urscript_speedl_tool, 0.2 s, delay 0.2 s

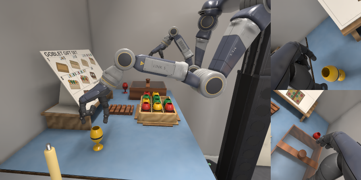R 149 111 985, 0 100 0, -100 0 9, 96, tips 15 -12 123, 21 106 124, 4 106 125, -13 107 122, -28 104 102. L -148 243 417, 1 99 -14, 100 0 3, 40, tips 15 -9 125, 15 -85 126, 7 -44 74, -10 -40 66, -21 -39 59. Base. Camera 364, 0 30 95, 100 1 0

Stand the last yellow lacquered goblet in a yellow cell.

speedl(in_tool([0.000, 0.000, 0.000, 0.00, 0.00, 0.00]), a=5) # right
rq_move(0) # right
set_thumb([0.000, 0.000, 0.000]) # right
set_index([0.000, 0.000, 0.000]) # right
set_middle([0.000, 0.000, 0.000]) # right
set_ring([0.000, 0.000, 0.000]) # right
set_little([0.000, 0.000, 0.000]) # right
speedl(in_tool([-0.001, 0.002, 0.005, -0.03, 0.01, -0.01]), a=5) # left
rq_move(148) # left
set_thumb([0.000, 0.000, 0.000]) # left
set_index([0.000, 0.000, 0.000]) # left
set_middle([0.000, 0.000, 0.000]) # left
set_ring([0.000, 0.000, 0.000]) # left
set_little([0.000, 0.000, 0.000]) # left
set_base([0.000, 0.000, 0.00])
